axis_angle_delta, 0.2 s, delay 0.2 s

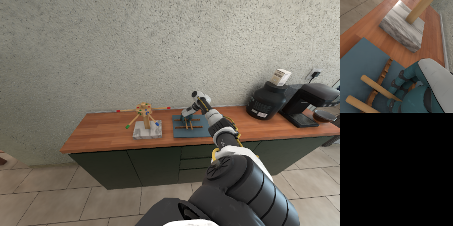R 412 -584 39, 0 0 -100, 67 74 0, 5, tips 15 36 124, 23 56 125, 5 56 126, -10 41 58, -22 41 53. Base. Head -44 40. Camera 52 -66 659, 55 -53 -65, -69 -72 0

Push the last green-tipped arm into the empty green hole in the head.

position: 2.5 1.0 5.3; rotation: 0.28 -0.20 -0.94 2.9; gripper: 0.0; thumb: 0.2 1.6 -0.6; index: -0.1 -0.7 -0.3; middle: 0.0 -0.9 -0.4; ring: 0.0 0.1 -0.2; little: 0.0 0.1 -0.2
base: 0.0 0.0 0.0
